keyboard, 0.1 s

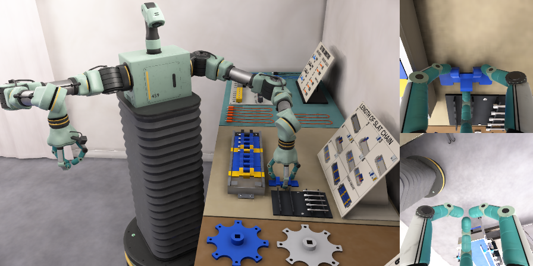R -451 594 959, 0 100 0, -85 0 -53, 12, tips 0 -14 132, 12 7 132, -12 7 133. L 300 793 1127, 0 100 0, 91 -1 41, 64, tips 0 40 147, 36 -21 147, -34 -20 147. Base. Camera 807, -2 45 89, 100 4 0

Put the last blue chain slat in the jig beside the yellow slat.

L> x17 thumb 0 -5 -1 index -7 4 -2 middle 7 4 -2
